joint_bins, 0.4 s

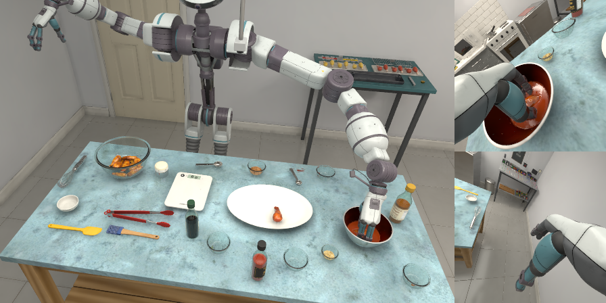R joints 111 131 -66 116 95 -86 5, 192 -740 449, 1 0 -100, 94 -34 1, 119, tips 21 -14 152, 30 130 154, 6 130 155. L joints 69 74 -80 54 117 -38 -38, 650 817 25, 0 0 -100, -100 4 0, 32, tips 21 -30 154, 30 -83 155, 6 -82 155. Torso joints 560. Base. Camera 1605 469 1060, -78 -16 -61, -22 97 3

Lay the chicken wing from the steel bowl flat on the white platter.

128 128 128 128 128 128 128 255 128 128 128 128 128 128 128 128 128 129 125 129 124 127 126 128 32 129 119 127 128 134 126 128 129 127 128 128 128 128
